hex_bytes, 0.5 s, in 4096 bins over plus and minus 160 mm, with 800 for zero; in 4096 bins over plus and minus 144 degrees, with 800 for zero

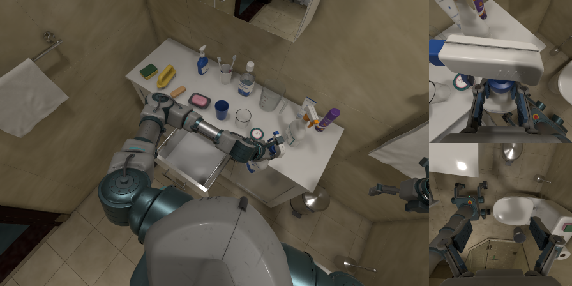R 540 650 97, 0 100 0, 90 0 -44, 96. L 234 769 308, 67 70 26, 25 12 -96, 30. Camera 1821, 0 91 41, 100 0 0

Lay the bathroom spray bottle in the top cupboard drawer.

8007FE8008008008000002A76306207C472989FFFA
